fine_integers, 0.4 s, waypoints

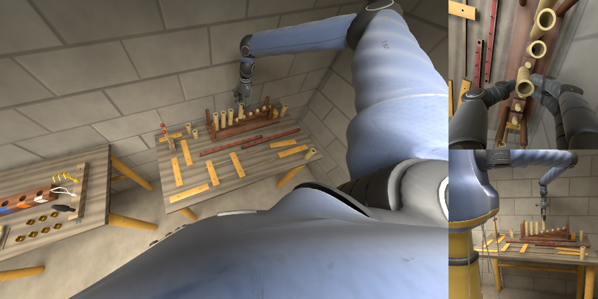R 839 -353 220, 1 0 -100, 97 24 1, 25, tips 0 -24 176, 15 23 178, -15 25 178. Base. Head -16 58. Camera 125 -26 923, 50 -14 -85, -28 -96 0
83920,-35333,22050,19359,24681,49,2479,0,-2365,17612,1517,2274,17771,-1517,2454,17781,0,0,0,-2793,10176

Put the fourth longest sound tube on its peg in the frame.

84959,-33417,20959,19338,24662,135,1018,0,-1090,17133,1517,1268,17476,-1517,1361,17414,5,0,1,-2789,10175
